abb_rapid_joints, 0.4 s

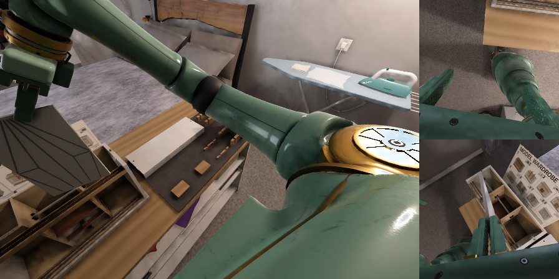R joints 80 12 -42 92 117 -116 33, 487 27 1310, 17 62 -77, 97 -26 0, 5. L joints 91 84 -84 142 130 -113 95, 280 320 1133, 0 0 -100, 0 -100 0, 110. Torso joints 445. Base. Head -43 46. Camera 94 -54 1483, 51 -47 -72, -68 -73 0
T_ROB_R: MoveAbsJ [79.7,11.9,-42.1,92.0,117.2,-116.4,33.5], vmax, fine, tool0;
T_ROB_R: g_MoveTo 5.4;
T_ROB_L: MoveAbsJ [91.1,83.7,-84.2,141.7,130.1,-113.1,95.1], vmax, fine, tool0;
T_ROB_L: g_MoveTo 110.0;
Set_torso [444.6];
Set_base [0.0,0.0,0.0];
Set_head [-42.9,46.2];

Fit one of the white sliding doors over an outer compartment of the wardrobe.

T_ROB_R: MoveAbsJ [83.4,-6.1,-42.1,70.6,112.1,-113.6,17.4], vmax, fine, tool0;
T_ROB_R: g_MoveTo 0.0;
T_ROB_L: MoveAbsJ [91.3,83.8,-84.1,141.7,130.3,-113.2,95.0], vmax, fine, tool0;
Set_torso [443.4];
Set_base [0.1,0.0,0.0];
Set_head [-42.8,46.2];
